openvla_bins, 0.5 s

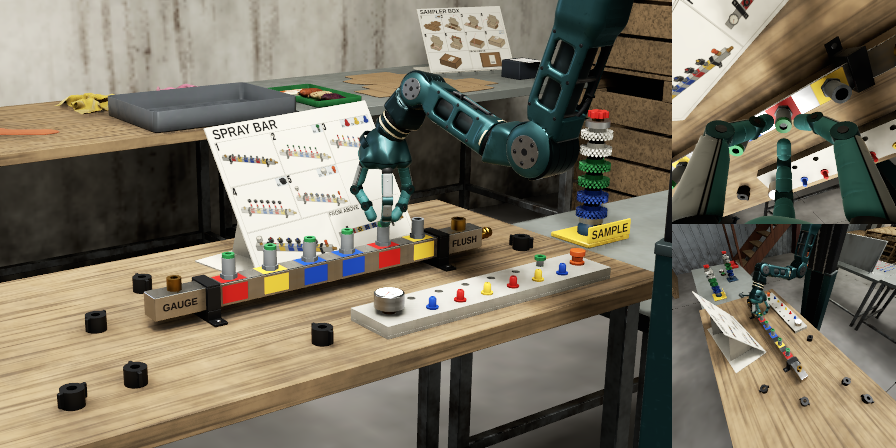R 87 -15 1932, 0 96 28, 90 13 -42, 28, tips 0 -23 152, 19 11 152, -19 11 152. Base. Camera 647, 0 -96 -28

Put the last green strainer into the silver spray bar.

186 105 121 128 128 128 51 128 128 128 128 128 128 128 128 128 128 128 128
